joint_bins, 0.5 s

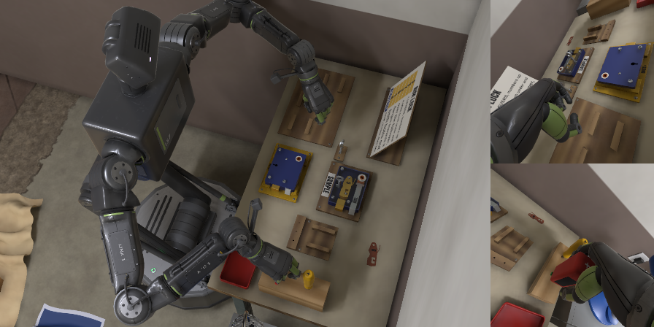R joints 48 57 -50 122 42 -83 55, 471 -240 170, -1 0 -100, 100 -3 -1, 59, tips 15 10 124, 23 84 125, 6 84 125, -10 40 66, -22 39 60. L joints 11 63 -20 115 71 -59 -12, 417 287 98, -1 0 -100, -76 65 1, 11, tips 18 -29 106, 18 -66 108, 6 -43 74, -10 -40 66, -21 -39 60. Torso joints 444. Base. Camera 669 -725 1755, -22 42 -88, 94 33 -7

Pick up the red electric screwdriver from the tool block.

128 128 128 128 128 128 128 156 128 128 128 128 128 128 128 128 128 128 128 128 128 128 128 134 127 129 103 144 130 100 31 128 128 128 128 128 128 128 128 128 128 128 128 128 128 128 128 128 128 128
